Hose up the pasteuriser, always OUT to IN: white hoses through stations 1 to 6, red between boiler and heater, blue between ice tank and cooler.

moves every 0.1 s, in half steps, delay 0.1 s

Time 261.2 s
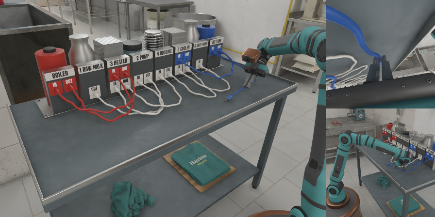C531 R610634531452573452569498428007

R519536517
R511520509
R504508502
hold
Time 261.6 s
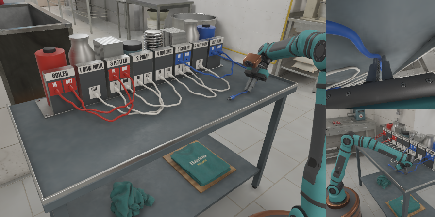C531 R612639534452573452569498428007

hold
hold
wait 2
R496496498
hold
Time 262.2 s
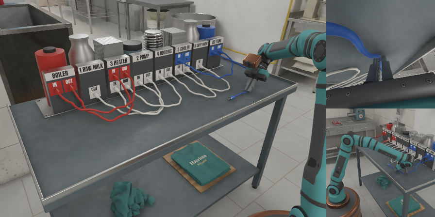C531 R612639534452574452569498428007

hold
hold
R500496498500500500521
hold
hold
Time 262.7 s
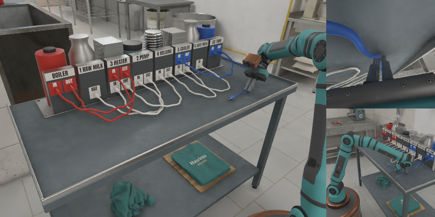C531 R612639534452574452569498428020

R498498498
R498496498
R494480494
R487460487500502500500
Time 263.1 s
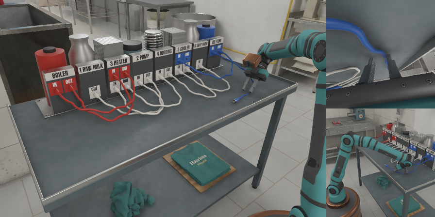C531 R612639534452573452569497428028

R470440474500502502500
R456432458498504502500
R441434443498504504500
R434444436498504504500
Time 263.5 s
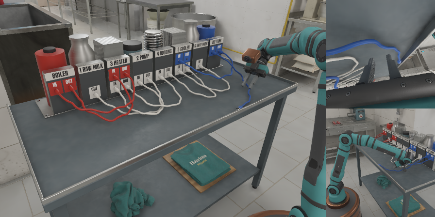C531 R607629529451573452568498427028

R438458437498504502500
R447474449
R468488468
hold
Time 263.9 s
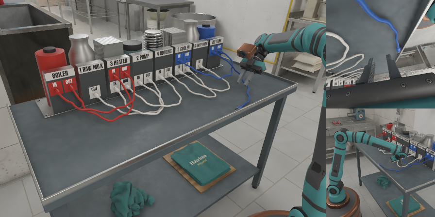C531 R597623519450572452567497426028

hold
hold
hold
hold
R497480488
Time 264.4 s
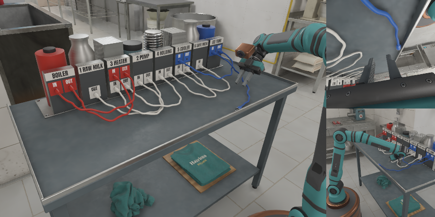C531 R596622518449572452567498425028

R497468476500498502500
R495470448500494502500
R494486424500488500500
R491508408500484500500
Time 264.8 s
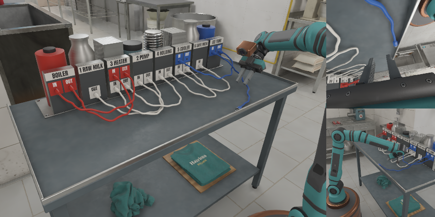C531 R595619511450571451569498428028

R491522404500484500500
R493522414498486500500
R496514428500490500500
R498506456500494500500
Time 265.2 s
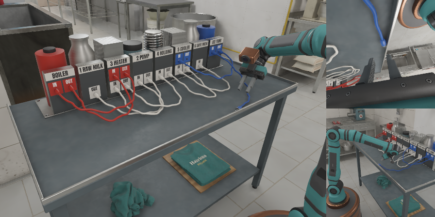C531 R594622496455571446575498434028

hold
hold
R500498498
hold
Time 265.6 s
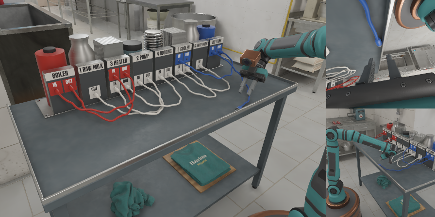C531 R593623494455571446576498435028

R500500498
R498518504
R496540508500500502500
R497562510500502504500
R499570510
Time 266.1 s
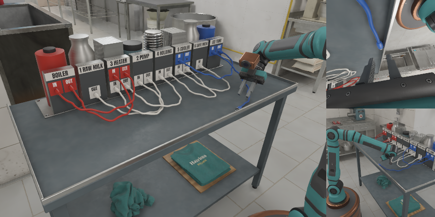C531 R593629495454571446575499434028

R500564506
R500550502
R492532506
R485516511
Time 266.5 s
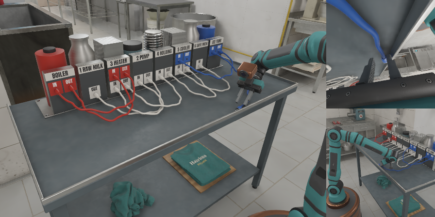C531 R593638496453570446575499434028

R481506513
R485500511
R494498498
R501496486
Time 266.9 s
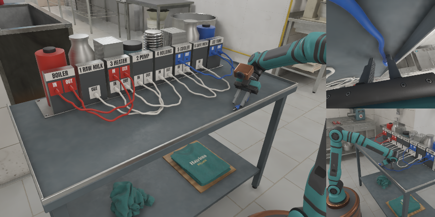C531 R590639498454570446575499434028

R501496478
R493496476
R485498477
R481498477
